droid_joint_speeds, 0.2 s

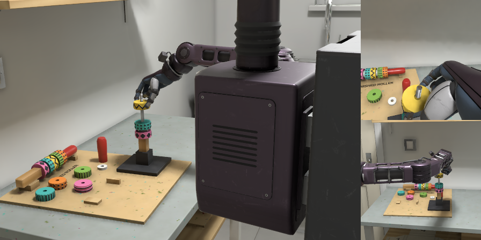R joints 88 74 -86 73 106 -46 24, 571 -425 212, 20 51 -84, 93 -36 0, 30, tips 13 10 104, 13 67 105, 5 38 53, -9 35 47, -18 35 43. Torso joints 662. Base. Camera -188 607 541, 50 -82 -29, -86 -51 -2

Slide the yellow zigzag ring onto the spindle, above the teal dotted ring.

[-0.33, -0.03, -0.01, -0.05, 0.15, 0.31, -0.19, 0.83, 0.000, 0.000, 0.000, 0.000, 0.000, 0.000, 0.000, 0.000, 0.000, 0.000, 0.000, 0.000, 0.000, 0.000, 0.000, 0.000, 0.000, 0.000, 0.00]
